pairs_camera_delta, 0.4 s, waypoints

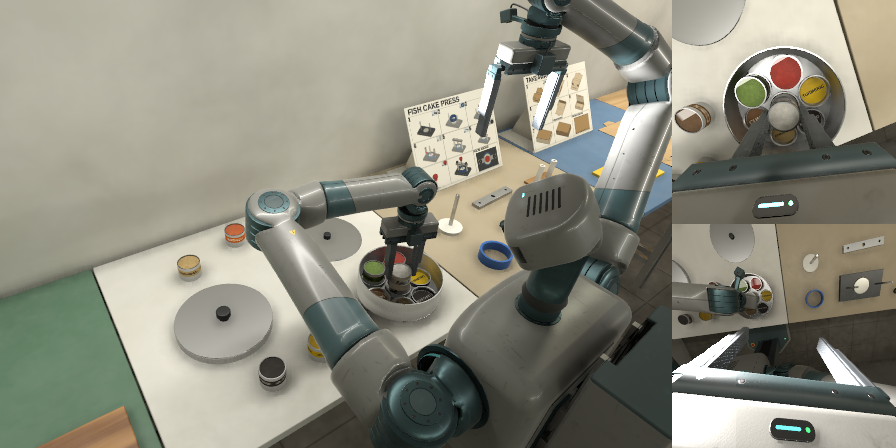R 361 -203 957, -5 79 61, 95 -15 28, 128. L 165 121 1182, -5 79 61, 97 -11 23, 55. Camera 882, 5 -79 -61

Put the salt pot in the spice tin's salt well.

R: position x=+1 y=+0 z=+0 rotation rx=+0.1 ry=+0.0 rz=+0.0 | L: position x=+0 y=+5 z=+4 rotation rx=+0.1 ry=+0.1 rz=+0.0 grip=-10
